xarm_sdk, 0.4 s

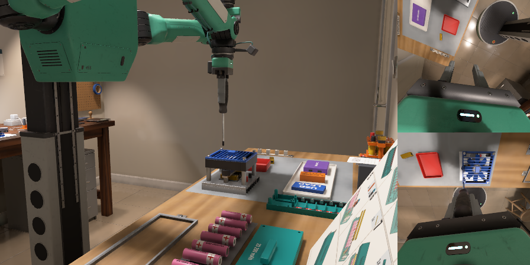R 484 122 252, -1 -1 -100, 22 -98 0, 29. L 404 337 441, 0 -1 -100, -96 -28 0, 45. Base. Camera 877 -852 309, -43 89 -15, 90 44 -1
right.set_servo_cartesian([483.6, 121.6, 251.9, 179.7, 0.7, 12.4])
right.set_gripper_position(222)
left.set_servo_cartesian([404.5, 337.3, 441.2, 179.8, -0.5, -74.0])
left.set_gripper_position(350)
base.move(0.0, 0.0, 0.0)

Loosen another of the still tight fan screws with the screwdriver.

right.set_servo_cartesian([483.2, 120.2, 252.3, 179.5, 0.6, -38.2])
right.set_gripper_position(0)
left.set_servo_cartesian([404.4, 337.2, 441.2, 179.8, -0.5, -74.0])
base.move(0.0, -0.1, 0.0)
